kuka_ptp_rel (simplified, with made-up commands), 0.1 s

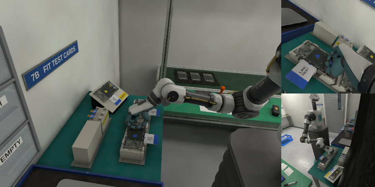R joints -5 35 113 46 -58 4, 441 -298 47, 8 25 -97, 97 19 13, 0, tips 18 35 106, 19 54 109, 7 44 69, -10 41 62, -22 40 56. Torso joints 418. Base. Camera 342 310 594, 11 -85 -51, -99 -16 4

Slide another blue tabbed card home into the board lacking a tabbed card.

PTP_REL {A1 -0.08, A2 -1.25, A3 0.36, A4 -3.24, A5 -0.55, A6 3.27}
GRIP(0.4)
